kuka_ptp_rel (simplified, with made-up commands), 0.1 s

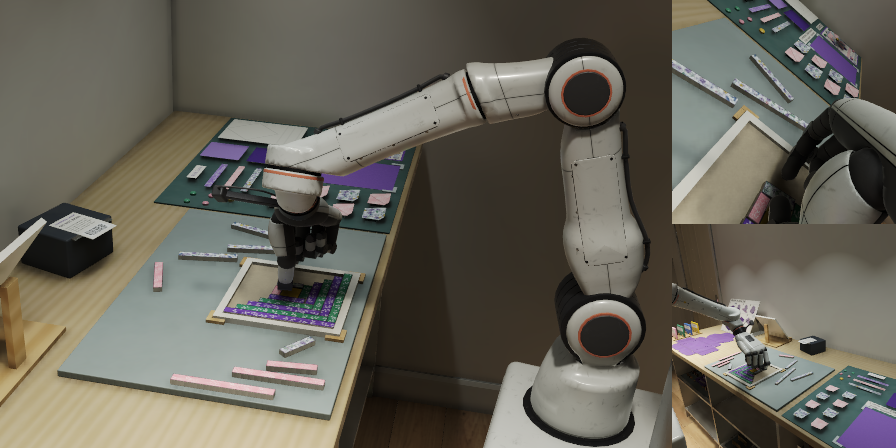R joints -12 7 112 -64 80 85, 561 -32 32, 0 -1 -100, 21 -98 0, 10, tips 24 44 155, 25 87 157, 9 63 94, -14 59 83, -31 58 75. Torso joints 321. Base. Camera 101 1226 782, 26 -86 -43, -95 -32 6

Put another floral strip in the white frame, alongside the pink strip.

PTP_REL {A1 -0.94, A2 -1.33, A3 0.59, A4 0.00, A5 0.00, A6 -1.25}
GRIP(14.3)
SET_middle({middle_x -1.0, middle_y 0.9, middle_z 3.0})
SET_ring({ring_x 0.1, ring_y -1.5, ring_z 6.8})
SET_little({little_x 2.1, little_y -2.3, little_z 2.2})
